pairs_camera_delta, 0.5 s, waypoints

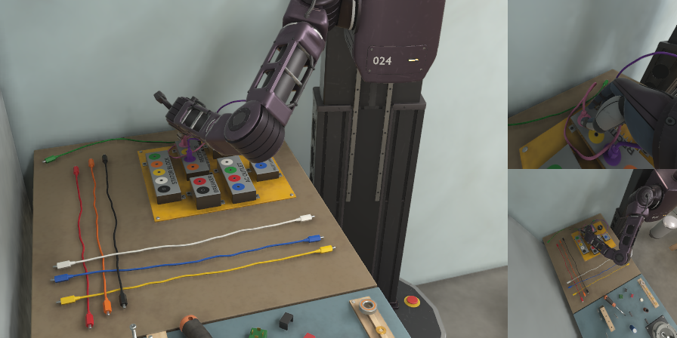R -165 -86 1546, -43 44 78, 69 -39 60, 9, tips 12 24 105, 13 55 106, 5 36 62, -8 34 55, -18 33 49. Base. Camera 829, -1 -84 -55

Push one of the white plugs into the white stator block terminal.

position x=+28 y=-45 z=-65 rotation rx=-7.9 ry=-1.8 rz=-12.5 grip=-1 thumb thumb_x=+0 thumb_y=+0 thumb_z=+0 index index_x=+0 index_y=+0 index_z=+0 middle middle_x=+0 middle_y=+0 middle_z=+0 ring ring_x=+0 ring_y=+0 ring_z=+0 little little_x=+0 little_y=+0 little_z=+0 | base forward=+0 left=+0 turn_left=+0.0
